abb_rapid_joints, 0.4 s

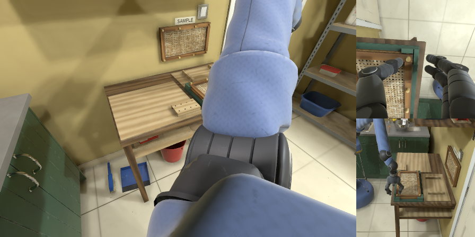R joints -15 127 -99 79 32 44 -36, 36 -1113 90, 1 -1 -100, -80 59 -1, 56, tips 0 -43 177, 15 35 178, -15 35 178. Torso joints 559. Base. Head -63 42. Camera 89 -86 582, 34 -66 -67, -89 -45 0
MoveAbsJ [-14.8,126.7,-99.2,79.5,32.1,43.5,-35.8], vmax, fine, tool0;
g_MoveTo 55.8;
Set_thumb [0.0,-43.4,177.1];
Set_index [15.2,34.8,177.9];
Set_middle [-15.2,34.9,177.9];
Set_torso [559.1];
Set_base [0.0,0.0,0.0];
Set_head [-62.9,41.8];

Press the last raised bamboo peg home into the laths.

MoveAbsJ [-14.5,132.1,-97.6,79.4,31.9,48.9,-33.6], vmax, fine, tool0;
g_MoveTo 77.0;
Set_thumb [0.0,-51.1,176.4];
Set_index [15.2,48.9,177.7];
Set_middle [-15.2,49.0,177.6];
